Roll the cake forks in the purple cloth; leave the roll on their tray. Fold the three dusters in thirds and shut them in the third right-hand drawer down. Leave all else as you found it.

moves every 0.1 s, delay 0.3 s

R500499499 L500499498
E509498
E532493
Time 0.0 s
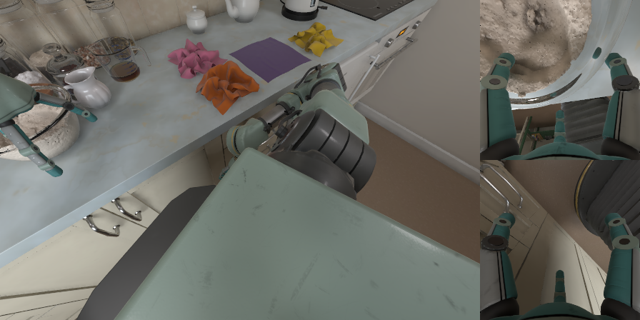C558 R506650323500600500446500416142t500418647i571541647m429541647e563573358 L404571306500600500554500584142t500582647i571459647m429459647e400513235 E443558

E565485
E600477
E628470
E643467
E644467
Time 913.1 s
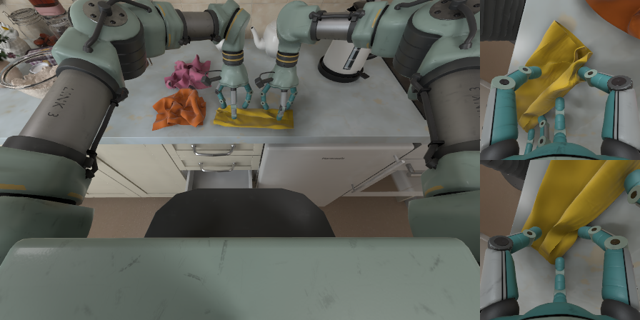C560 R536607362500598480499520598066t500459647i535520647m464520646e582532322 L498607363500598480413510548066t500541646i536479647m465479647e450534325 E500560

hold
hold
L499499497
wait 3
R498496497500505499500 L499497498500502500500
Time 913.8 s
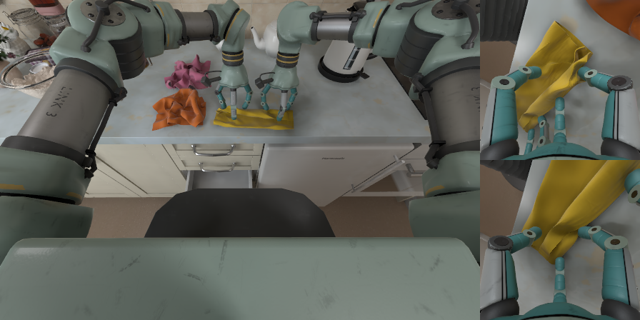C560 R536607362500598480499520598066t500459647i535520647m464520646e582532322 L498607363500598479413510548066t500541646i536479647m465479647e449534325 E500560

R497494494499509499500 L499495497500504500500
R497492492499513499500 L499493497500506500500
R497492492499512500500 L499494496500507499500
R498496491500509500500 L499497495
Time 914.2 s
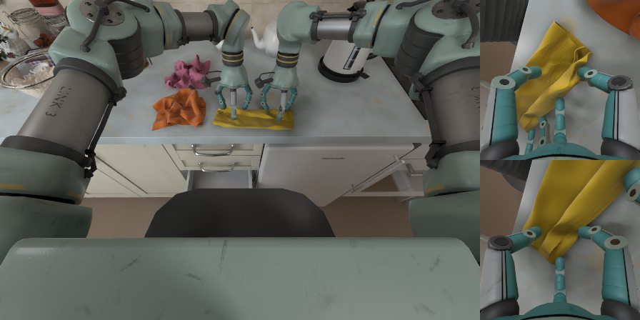C560 R535606361499598479505521598066t500459647i535520647m464521646e582531322 L498607363499598479414510551066t500541646i536479647m465479647e449534325 E500560

R498501489 L499502494
R499504490 L499504494
R499505492 L499504495
R500504495 L499502495
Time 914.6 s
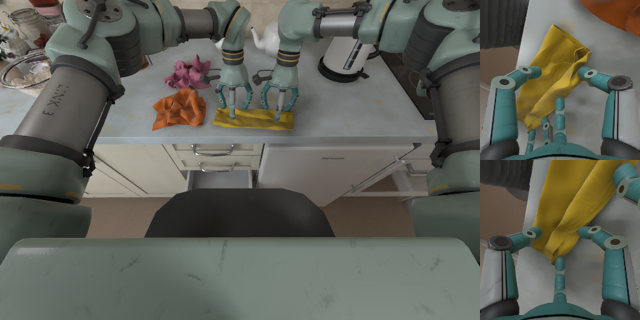C560 R534605359497598479515521597066t500459647i535520647m464521646e583529321 L498606362499598479417511555066t500541646i536479647m465479647e449533325 E500560

R500504495 L499502495
R499502493 L499501492
R499501490 L499500490
R499500488 L499499487
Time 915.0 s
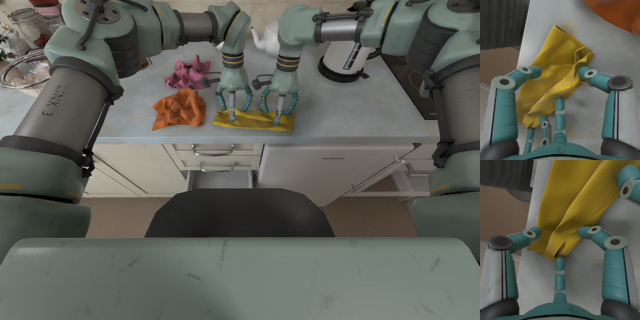C560 R535607357497598479515521597065t500459647i535520647m465520646e585529321 L498608361499598479417511555066t500541646i536479647m465479647e448534325 E500560

R500499487m500501501 L499499487
R499499487 L499499486
R499499488 L498499488
L499499491
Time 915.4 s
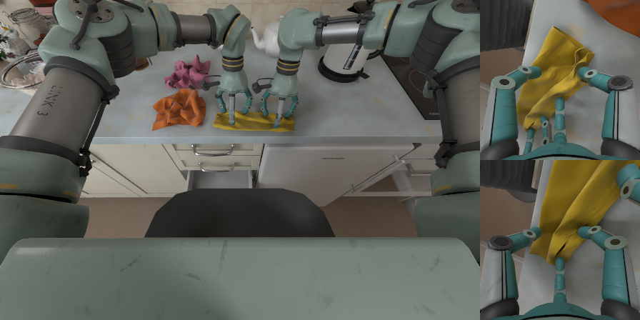C560 R534608354497598479515521597065t500459647i535520647m465521646e586529320 L498608357499598479417511555066t500541646i536479647m465479647e445533325 E500560

R500499495m499500500 L499499495
hold
hold
hold
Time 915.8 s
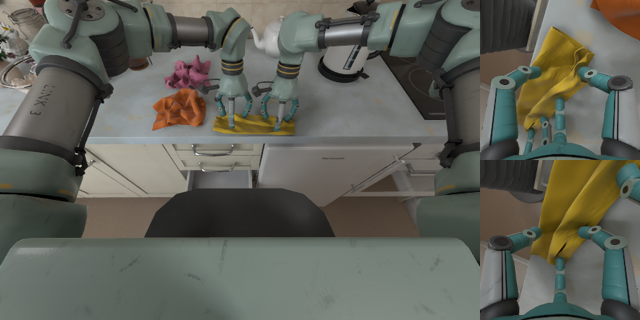C560 R534608351497598479515521597066t500459647i535520647m465521647e588528320 L497608355499598479417511555066t500541646i536479647m465479647e443533325 E500560

hold
R499500496m499499500 L499499495
R500500493500499500500 L499499491500499501500
R500500490 L499499488500498501500
R500499490m499500500 L499499486
R500499490500499501500 L499499487500498500500
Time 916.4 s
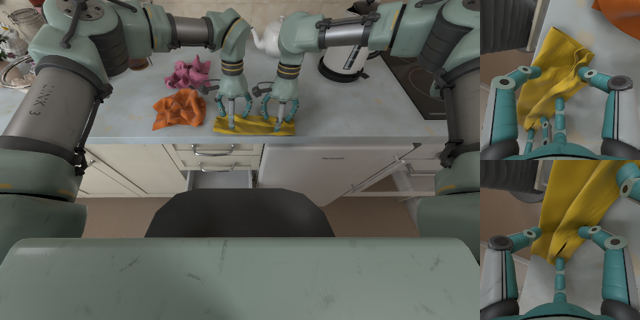C560 R534608350497598479515521597065t500459647i535520647m465520647e588528320 L497608353499598479417511555066t500541646i536479647m465479647e442533325 E500560

R499499490500498501500 L500499487500498500500
R500499490 L500499487
R499500490 L500499487500498500500
R500500490500499500500m499501500 L499499487
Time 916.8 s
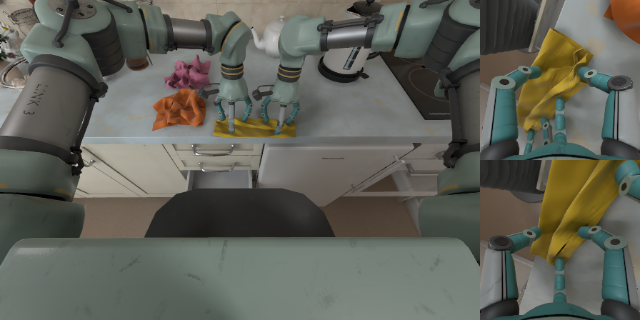C560 R534608347497598479512521597066t500459647i535520647m464520646e590528319 L497608349499598479415510552066t500541646i536479647m465479647e440532325 E500560

R500500490 L499499488500498500500
R500499493500499500500 L499499491
hold
hold
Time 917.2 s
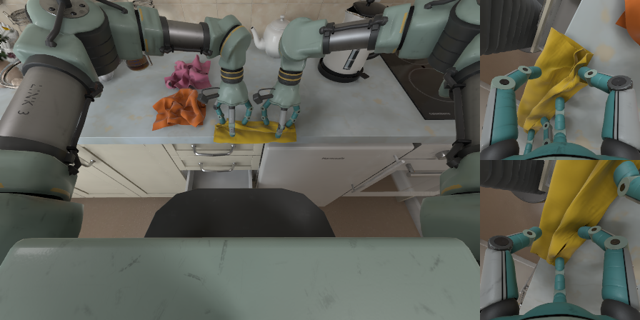C560 R534608344498598479511521597066t500459647i535520647m464521646e591527319 L497608345499598479415510551066t500541646i536479647m465479647e438532325 E500560

hold
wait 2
R500494498t500496500i504502500m496502501 L500493498t500504500i503498500m496498500
R500489499t500487500i511507500m487507501 L500488498t500513500i511494500m489494500
R500484499t500484500i514509500m481511500 L500483498t500516500i514492500m486492500
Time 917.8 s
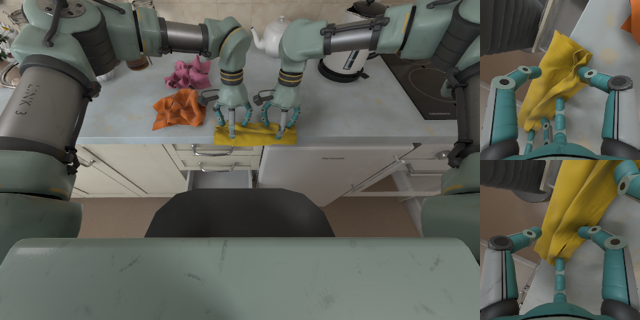C560 R535608343498598479511521597066t500459647i535520647m464521646e592527318 L497608345499598479414510550066t500541646i536479647m464479647e438532324 E500560

R500483499m486508500 L498483498501502500500
R502486497502499500500t500494500m495503499 L495485497502510498500t500506500
R504489496503498500500m501499500 L491487496503519497500
R506491496504497500500 L489488495503527495500
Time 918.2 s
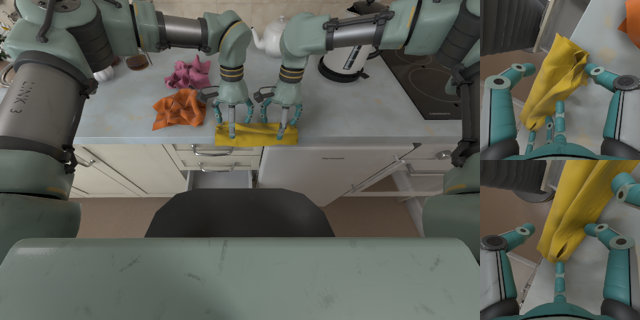C560 R535604343497598479511521597097t500444647i548528647m448530647e592525318 L497604344499598479414510551095t500556646i548472647m452472647e437529324 E500560

R507492496504497499500i501500500 L488488495504529495500
R508492496504497499500m501500500 L487488495504530495500
R508492496504497499500 L487489494504529495500
R507491495504497499500 L487488494504530495500
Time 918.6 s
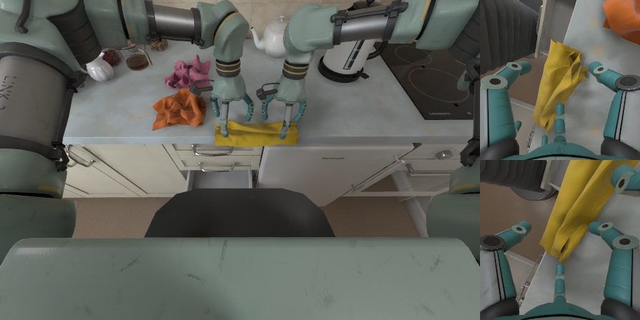C560 R537601343498599483508517598100t500442647i550529647m449529647e595522316 L494600343499599483432511572099t500558647i550471647m450471647e433525323 E500560

R507492495505498499500 L488489494504530495500
R507493495506498500500 L490490495505533497500e491486494
R506494495506499500500 L492492495505536498500e495487495
R506494495506499500500 L494494494506539500500
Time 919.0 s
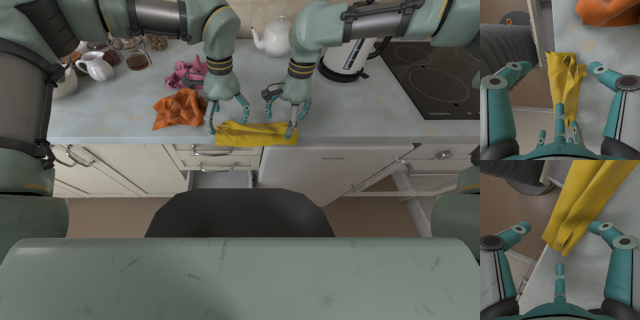C560 R540598342500599489505511599100t500442647i550529647m450529647e598520314 L490596342500599489467510594099t500558647i550471647m450471647e427522321 E500560

R505495495507499500500 L494494494506540500500
R505495495507499500500 L493495494506541500500
R505495495507500500500 L493494494506541500500
R505495495507500500500 L493495494506541500500
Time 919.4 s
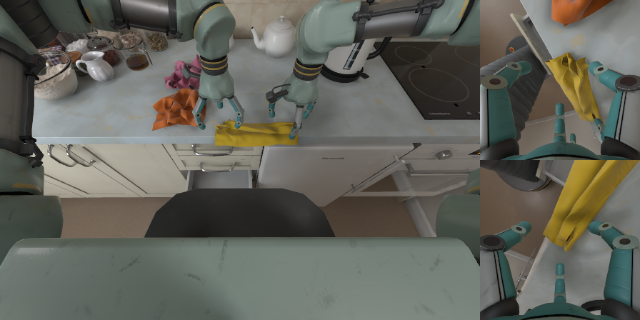C560 R542597341500600496504504600100t500442647i550529647m450529647e601518311 L488594341497600496506504600099t500558647i550471647m450471647e425517319 E500560

R505495495507500500500 L494495494506540500500
R505495495507499500500 L494495494506540500500
R505495495507499500500 L494495494506540501500
R503496496507499500500 L496496495506540503500
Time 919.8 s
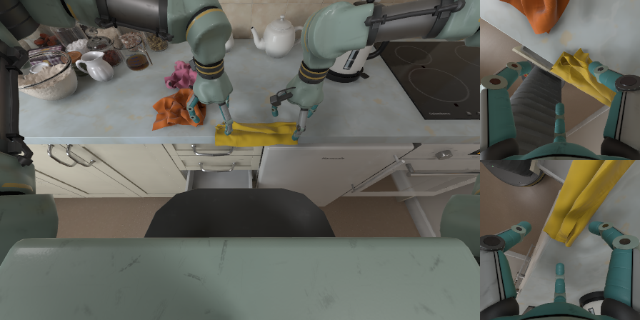C560 R544596340500600505503495600100t500442647i550529647m450529647e605517309 L485592339498600506558497581099t500558647i550471647m450471647e422513317 E500560

R501497496508500500500 L498497496506540506500
R500498496508500500500 L501498496507539508500
R500498496508500500500 L501499496507539509500
R500498496508499500500 L501499496507539509500
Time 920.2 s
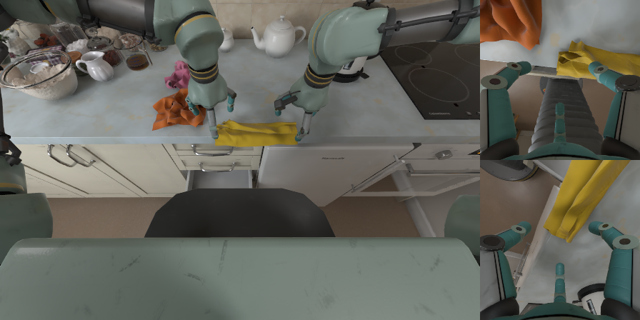C560 R545595339499599514502486599100t500442647i550529647m450529647e608516306 L484592338498599514589495545099t500558647i550471647m450471647e420510315 E500560

R499498496508499499500 L501499496507540509500
R498498496508499499500 L501499496507540509500
R498497497508499500500 L500499496507539509500
R498497497508499500500 L500499496507539509500e505487495
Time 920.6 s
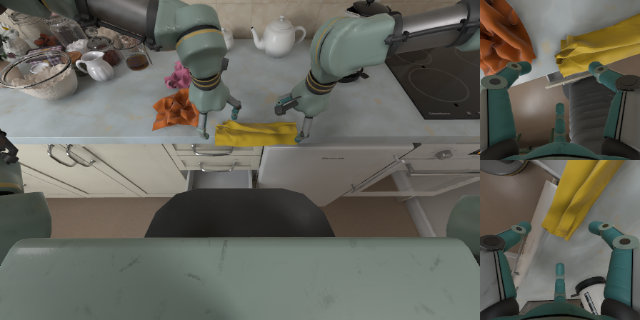C560 R545594338500597524502476597100t500442647i550529647m450529647e609516305 L484591338496597524600504498099t500558647i550471647m450471647e423506314 E500560

R498498497508500500500 L501499496507539510500
R497499496509500499500 L504501496508537512500
R495501497509500500500 L506503497508534514500
R494501497510499500500 L507505497508533515500
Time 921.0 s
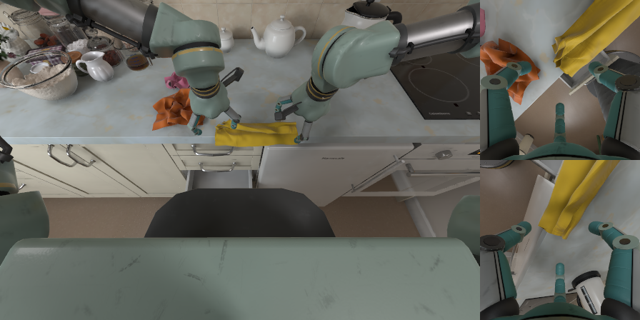C560 R545594338500594533501467594100t500442647i550529647m450529647e610516305 L485592337499594533587517454099t500558647i550471647m450471647e425501312 E500560

R494502498509499500500 L508505498508532516500
R494502497510499499500 L508505498509532516500
R494502497509499499500 L508504498509532516500
R494502497509499499500e489503508 L507504497509532516500
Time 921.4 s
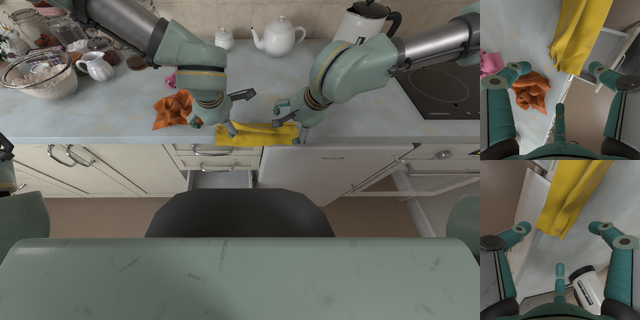C560 R543595338499591542500458591100t500442647i550529647m450529647e609516306 L487593337497591542562534429099t500558647i550471647m450471647e432497312 E500560

R493502497509500500500e490503508 L507505497508531515500
R494506498509500500500e490506509 L505509498508524512500
R495510499508500500500 L504513500508516509500
R496514500508500500500 L503516500508510507500
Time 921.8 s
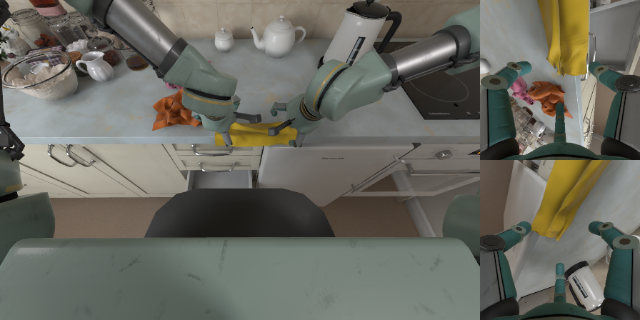C560 R541596337500585553499447585100t500442647i550529647m450529647e605517309 L490595337499585553518552417099t500558647i550471647m450471647e443494311 E500560

R496515500507500500500 L503517501507508506500
R497515500 L502517500
R498515500 L500517500
R499515501501500500500 L499516501501500500500
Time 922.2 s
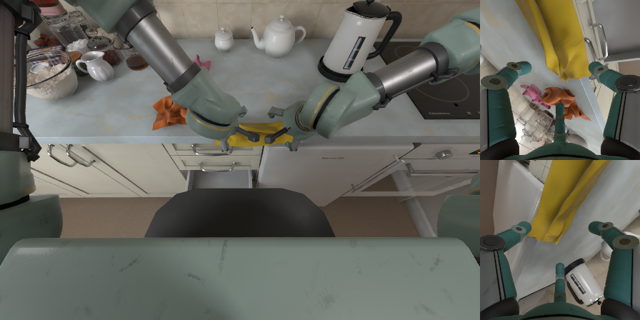C560 R540600338500580560499440580100t500442647i550529647m450529647e602521312 L492600337499580560503560420099t500558647i550471647m450471647e451496313 E500560

R499515502 L499516501
R499516502 L499516501
R499514502e503522502 L499515501
R499510500 L499510500
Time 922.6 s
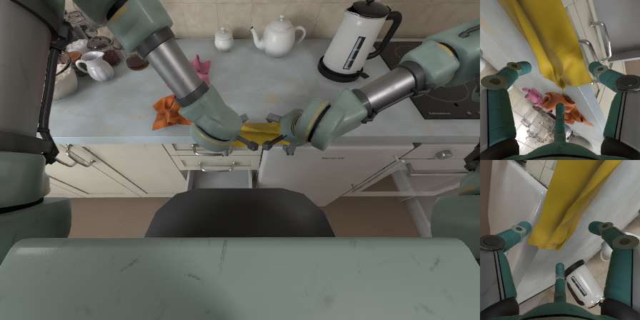C560 R539606339499579562499438579100t500442647i550529647m450529647e601527314 L492607338499579561501561421099t500558647i550471647m450471647e455502316 E500560

hold
hold
hold
hold
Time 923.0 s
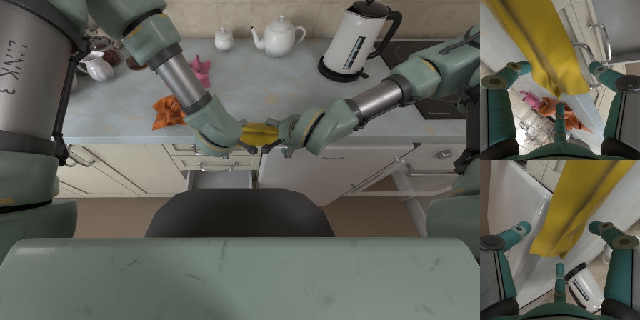C560 R539610339499579562499438579100t500442647i550529647m450529647e601533315 L492610338499579561501561421099t500558647i550471647m450471647e456506318 E500560

hold
R499499500 L499499500
R498499500 L499499501
hold
hold
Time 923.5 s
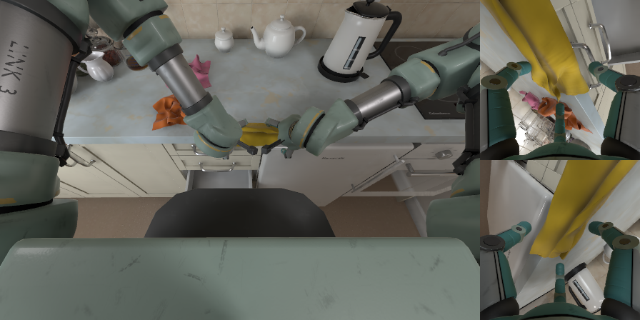C560 R539610339499579561499439579100t500442647i550529647m450529647e601533315 L492610338499579561501561421099t500558647i550471647m450471647e456506318 E500560

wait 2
Rt500491500i508505500m492504500 L499499499t500508500i507496500m493496500
R500499500 L498499500t500509500i508495500m492495500
R500498501 L498500500
L498500501500501500500t500503500
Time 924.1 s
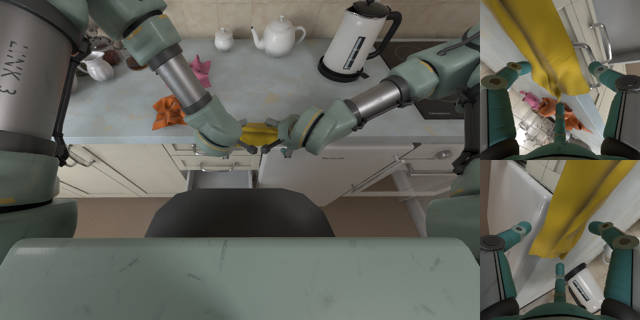C560 R539610339499579561499439579100t500442647i550529647m450529647e601533315 L492610339499579561501561421100t500558647i550471647m450471647e456506318 E500560

R499498501 L498500501
R499498502 L498500502
R499498506 L498500505
R499498510 L499500510501500500500e492505503
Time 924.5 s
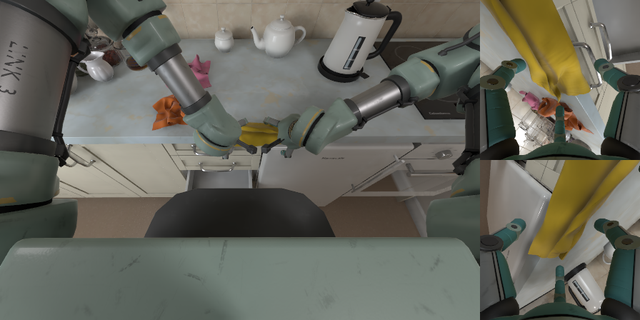C560 R539610340499579561499439579117t500434647i558534647m442533647e601533315 L492611339500579561500561421117t500567647i558467647m443467647e455506318 E500560

R500498513 L499499513e488507504
R499497513 L500498514e484508505
R499494511 L499494512
R498491509 L499491510
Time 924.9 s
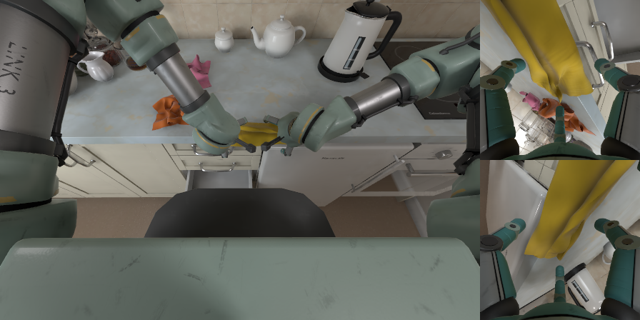C560 R539610343499579561499439579117t500433647i558534647m442533647e602533315 L491611342500579562500562421117t500567647i558466647m443467647e453507319 E500560

R499491505 L499491506
hold
hold
hold
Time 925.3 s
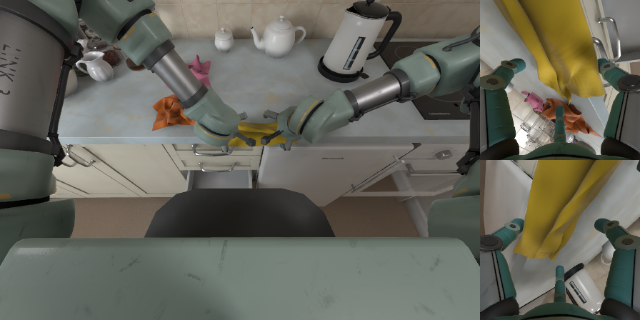C560 R539608347499579561499439579117t500433647i558534647m442533647e603531314 L491610346500579562500562421117t500567647i558466647m443467647e449507318 E500560

hold
R499498498t500507500i497498500m503498500 L500498498t500492500i497502500m504503500
R499498496 L500497496
R499497495t500505500i497498500m503498500 L500496495t500494500m504503500
R499496495i497498500m504498500 L499495495t500499500i497502500m504502500
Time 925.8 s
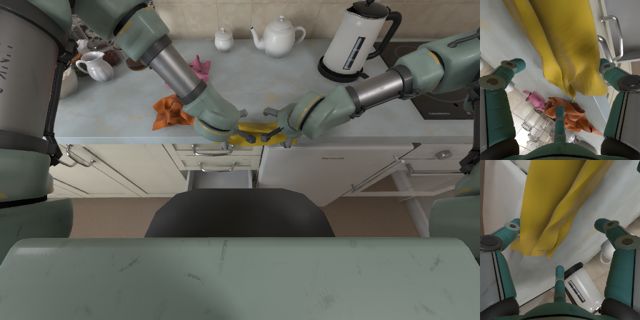C560 R539607347499579561499439579113t500437647i556533647m443532647e603531314 L491609347500579562500562421112t500563647i556467647m444468647e449507318 E500560

R499495495i497498500 L499494496i497502500m505502500
R499495496i497498500m504498500 L499494496i497502500m505502500
R499495496t500502500i496498500m504498500 L499494496t500498500i497502500m504503500
R499496496t500503500i496498500m504498500 L499494495t500497500i497502500m504503500
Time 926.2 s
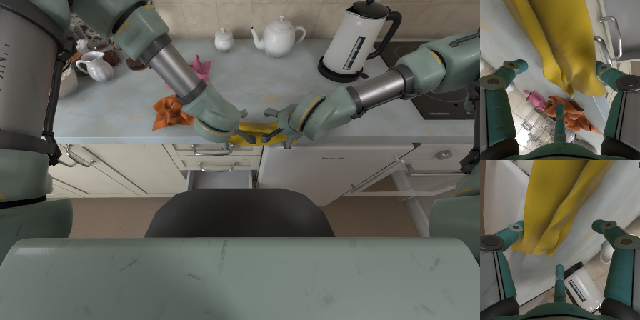C560 R539607346499579562499438579106t500440647i553531647m447530647e603530314 L491608346500579562500562421105t500560647i553469647m449470647e449506318 E500560

R499496495t500503500i496498500m504498500 L499494495t500497500i496502500m504503500
R499496495t500503500i496498500m504498500 L499494496t500497500i496502500m505502500
R499495495t500503500i496498500m504498500 L500494496t500497500i496502500m505502500
R499495495t500503500i496498500m504498500 L500494496t500497500i496502500m505502500
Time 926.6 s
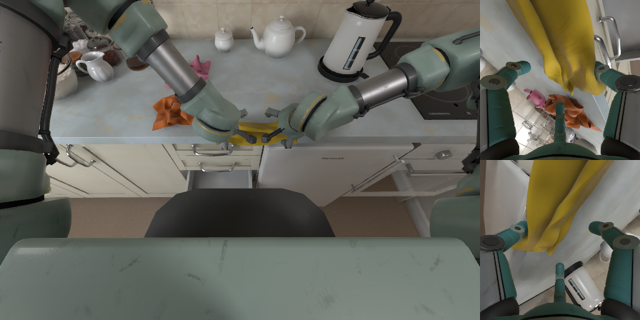C560 R539605345499579562499438579098t500442647i549529647m451528647e603529314 L491606344500579562500562421096t500557647i550471647m453473647e449504317 E500560

R499497496t500503500i496497500m504498500 L500496495499500500500t500497500i496502500m504503500
R499499496t500503500i496497500m504498500 L499499495t500497500i496502500m504503500
R499501496t500503500i496497500m504497500 L499501496t500496500i496502500m504503500
R499501495t500504500i496498500m504497500 L499501496t500495500i496503500m504502500
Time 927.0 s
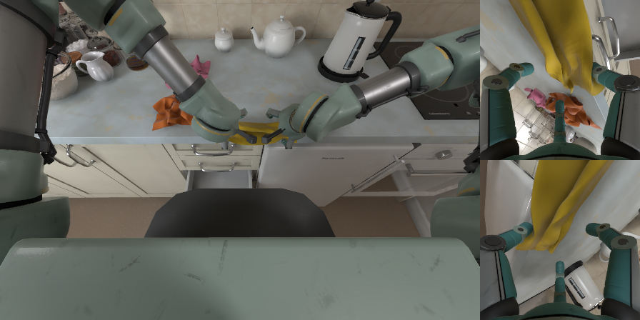C560 R539604343499579562499438579088t500446647i544526647m456525647e603528313 L492605343500579561500561421086t500554647i545474647m459476647e449503317 E500560

R499501495t500504500i496498500m504497500 L499501496t500495500i496503500m504502500
R500501495t500505500i496498500m504498500 L499501495t500495500i496503500m504502500
R500501495t500505500i496497500m505498500 L499502495t500495500i496502500m504503500
R500501496t500505500i496497500m505498500 L499502495t500495500i495502500m504503500
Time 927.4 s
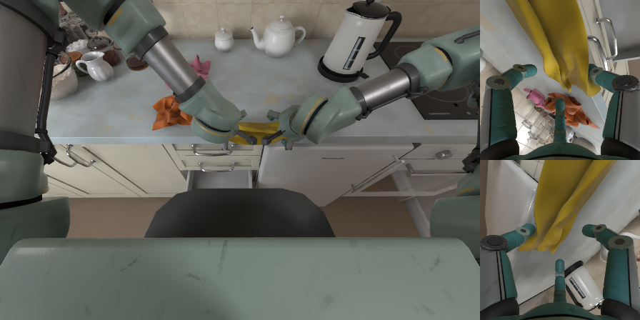C560 R539605342499579562499438579079t500450647i540523647m460523647e602529314 L492605342500579561500561421076t500549647i541476647m463479647e449503317 E500560

R499501496t500505500i495497500m505497500 L500502496t500495500i495502500m504503500
R499501496t500505500i495498500m505497500 L500501496t500495500i495503500m505502500
R499501495t500505500i495498500m505497500 L500501496t500495500i495503500m505502500
R499501495t500505500i495497500m505497500 L499501495t500495500i495503500m505502500
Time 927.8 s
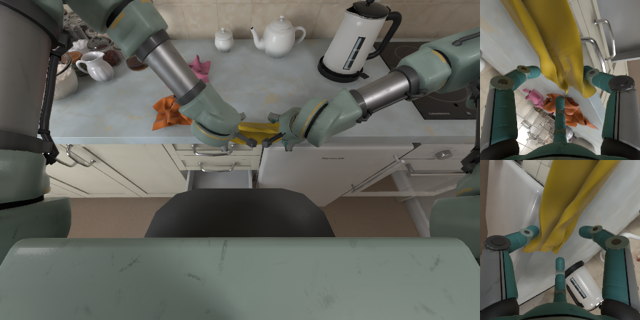C560 R539606341499579562499438579067t500456647i536520647m465520647e602530314 L491606341500579561500561421065t500543647i536479647m468482647e450504317 E500560

R499501495t500505500i495497500m505497500 L499501495t500495500i495503500m504503500
R499502495t500506500i495497500m505497500 L499501495t500495500i495503500m504503500
Rt500506500i495497500m505497500 L499501496t500494500i495503500m504503500
R499501496t500506500i495497500m505497500 L499502496t500495500i495503500m504502500
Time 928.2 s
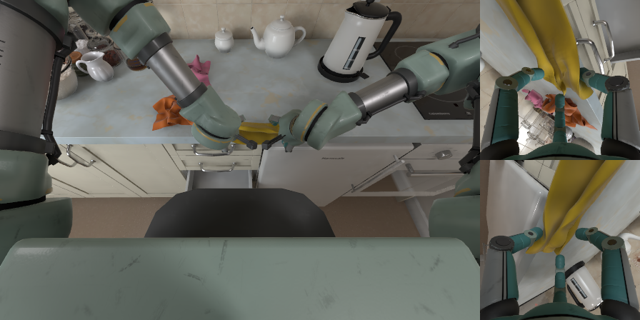C560 R539607340499579562499438579054t500462647i530517647m471517647e602530314 L492607340500579561500561421052t500536647i530482647m473484647e451505318 E500560

R499501496t500506500i495497500m505497500 L499502496t500495500i495503500m504502500
R499501495t500506500i495497500m505497500 L499501496t500495500i495503500m504502500
R499501495t500506500i495497500m505497500 L499501496t500495500i495503500m504502500
R499501495t500506500i495497500m505497500 L499501496t500495500i495503500m504502500
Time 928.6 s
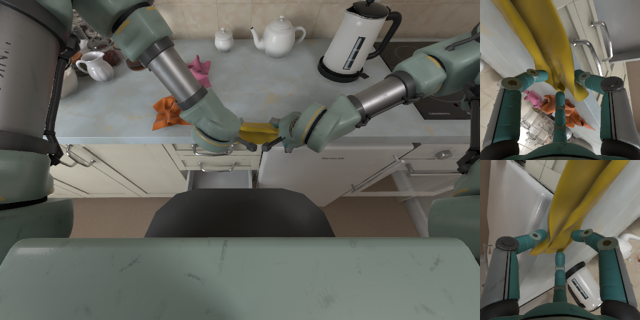C560 R539608339499579561499439579039t500471647i523513647m478513647e602531314 L492608339500579561500561421038t500529647i524486647m478488647e452506318 E500560

R499501496t500506500i495497500m505497500 L499501495t500495500i495503500m504503500
R499501496t500506500i495497500m505497500 L499501495t500495500i495503500m504503500
R499501496t500506500i495497500m505497500 L499501495t500495500i495503500m505503500
R499501495t500506500i495497500m505497500 L500502496t500494500i495503500m505502500
